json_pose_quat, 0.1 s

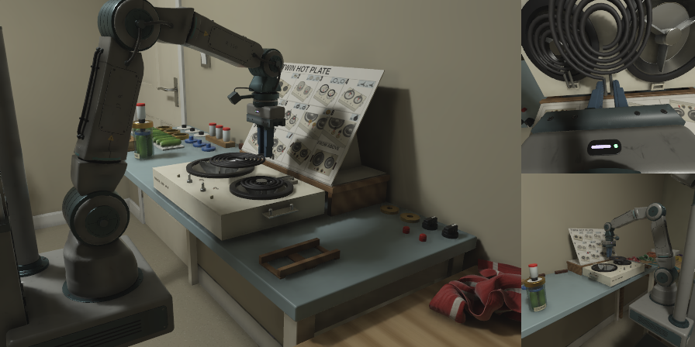R 500 52 130, 0 -1 -100, -4 100 -1, 17. Base. Camera -83 -899 412, 49 82 -29, 86 -51 0
{"arm": {"position": [0.500, 0.052, 0.130], "rotation": [0.001, 0.018, -1.000, 0.003], "gripper": 0.017}, "base": [0.000, 0.000, 0.000]}

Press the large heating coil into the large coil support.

{"arm": {"position": [0.507, 0.112, 0.129], "rotation": [0.003, 0.019, -1.000, 0.001], "gripper": 0.000}}
